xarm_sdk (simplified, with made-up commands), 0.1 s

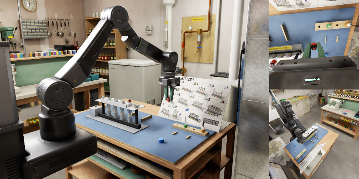R 655 -153 190, 0 0 -100, 2 -100 0, 19. Base. Camera -365 -853 524, 71 67 -22, 68 -73 -2
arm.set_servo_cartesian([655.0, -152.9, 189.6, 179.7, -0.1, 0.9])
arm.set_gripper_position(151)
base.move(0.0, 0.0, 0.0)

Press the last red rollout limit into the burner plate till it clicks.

arm.set_servo_cartesian([639.1, -100.8, 199.8, 179.9, 0.2, 1.0])
arm.set_gripper_position(105)
